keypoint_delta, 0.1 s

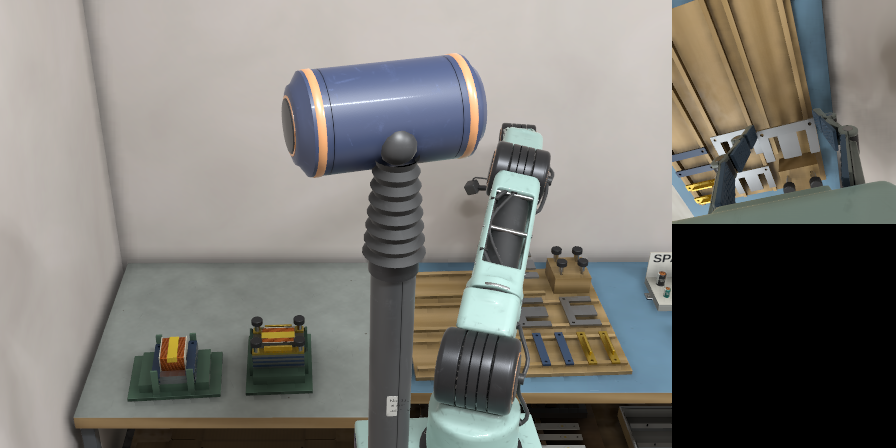R 347 1097 1657, 0 100 0, -4 0 100, 96. Base. Camera 1170, 0 52 85, 100 1 0

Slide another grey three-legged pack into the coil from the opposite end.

R466457488501501509502501490 B500500500
